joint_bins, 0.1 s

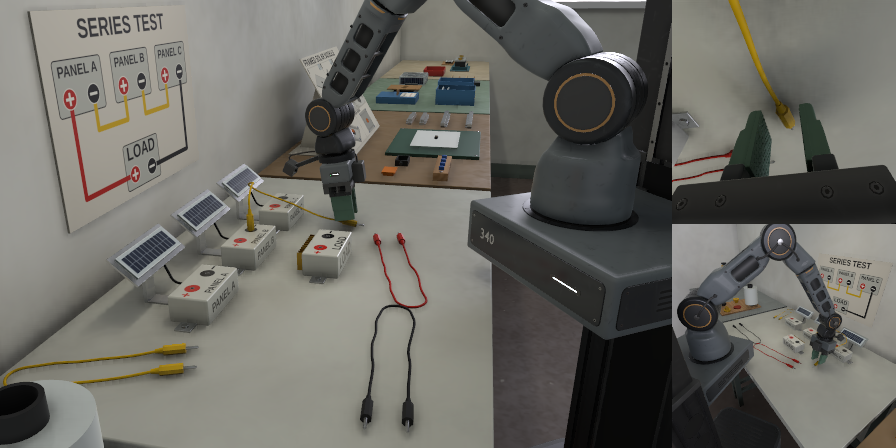R joints 57 45 102 -5 41 157, 285 -367 34, -13 9 -99, -49 -87 -2, 30. Torso joints 527. Base. Camera 677 650 427, -32 -88 -36, -94 35 -1

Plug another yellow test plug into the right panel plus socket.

128 128 131 128 121 122 80 128 128 128 128
